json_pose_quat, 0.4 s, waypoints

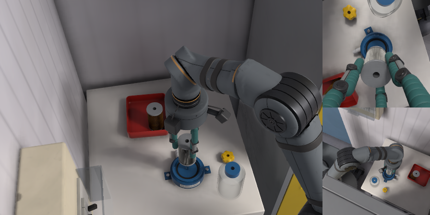R 506 218 157, 0 0 -100, -95 -31 0, 47. Camera -72 317 1089, 61 -4 -79, -14 -99 -5
{"arm": {"position": [0.506, 0.218, 0.157], "rotation": [0.002, 0.808, -0.589, 0.000], "gripper": 0.047}}

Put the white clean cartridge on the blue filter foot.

{"arm": {"position": [0.505, 0.218, 0.103], "rotation": [-0.001, 0.809, -0.588, 0.000], "gripper": 0.038}}
